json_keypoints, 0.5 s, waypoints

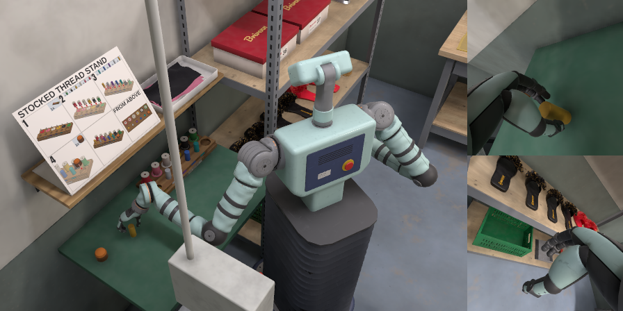R 222 -299 9, 0 0 -100, 100 1 0, 55, tips 13 5 105, 18 73 105, 3 73 106. L 250 670 51, 0 0 -100, -11 -99 0, 40, tips 13 -13 105, 17 -66 105, 4 -66 105. Base. Camera -938 770 1544, 64 -30 -71, -44 -90 -2
{"right": {"points": [222.2, -299.1, 129.5, 184.7, -299.4, 9.4, 260.1, -298.9, 9.5], "thumb": [12.8, 5.3, 104.7], "index": [17.8, 73.3, 105.4], "middle": [3.4, 73.3, 105.6]}, "left": {"points": [249.7, 670.1, 171.5, 246.7, 640.1, 51.6, 253.3, 699.5, 51.4], "thumb": [12.7, -13.3, 104.5], "index": [17.3, -65.8, 105.3], "middle": [3.7, -65.5, 105.2]}, "base": [0.0, 0.0, 0.000]}

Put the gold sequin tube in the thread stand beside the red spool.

{"right": {"points": [222.5, -299.3, 129.3, 184.7, -299.6, 9.3, 260.5, -299.2, 9.4], "thumb": [12.9, 5.1, 104.6], "index": [17.8, 74.0, 105.4], "middle": [3.4, 73.5, 105.6]}, "left": {"points": [249.8, 670.0, 170.7, 247.4, 644.6, 50.8, 253.0, 694.7, 50.7], "thumb": [12.7, -19.3, 104.5], "index": [17.3, -60.8, 105.3], "middle": [3.7, -60.5, 105.2]}, "base": [0.1, -0.2, 0.000]}
